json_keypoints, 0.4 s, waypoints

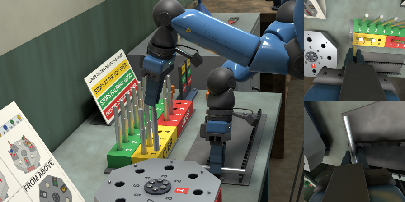R 341 191 24, 4 39 -92, -10 -92 -39, 25. L 499 178 211, 26 -6 -96, -20 -98 0, 13. Base. Camera 219 1328 681, 22 -90 -37, -98 -21 -8
{"right": {"points": [335.6, 144.6, 134.4, 342.9, 211.7, 32.7, 338.4, 170.4, 15.1]}, "left": {"points": [467.8, 184.2, 326.6, 495.8, 161.4, 211.0, 502.3, 193.6, 210.9]}, "base": [0.0, 0.0, 0.000]}

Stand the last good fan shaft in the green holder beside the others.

{"right": {"points": [335.3, 145.1, 132.7, 341.4, 200.9, 26.1, 339.4, 182.5, 18.3]}, "left": {"points": [467.2, 183.7, 327.5, 495.8, 163.1, 211.9, 501.4, 191.1, 211.8]}, "base": [0.1, 0.0, 0.000]}
